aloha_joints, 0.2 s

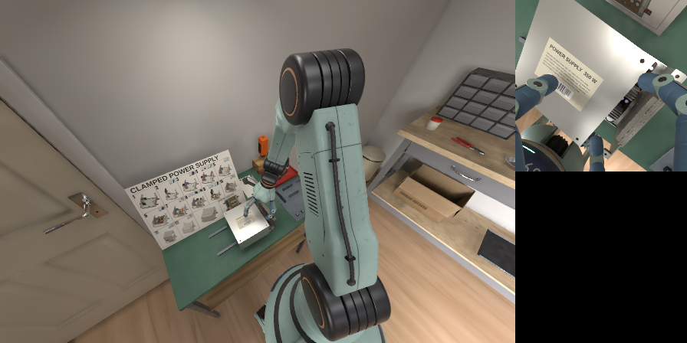R joints 20 29 127 36 33 37, 356 -55 110, -1 32 -95, 0 -95 -32, 96, tips 0 -59 147, 49 23 148, -50 21 148. Torso joints 316. Base. Camera 34 165 769, 56 -39 -73, -57 -82 0
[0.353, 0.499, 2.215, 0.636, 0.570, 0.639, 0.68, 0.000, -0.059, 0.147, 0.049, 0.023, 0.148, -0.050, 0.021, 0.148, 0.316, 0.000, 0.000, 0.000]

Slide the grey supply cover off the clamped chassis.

[0.391, 0.526, 2.192, 0.658, 0.602, 0.585, 0.64, 0.000, -0.059, 0.147, 0.049, 0.019, 0.147, -0.050, 0.024, 0.147, 0.317, 0.000, 0.001, 0.000]
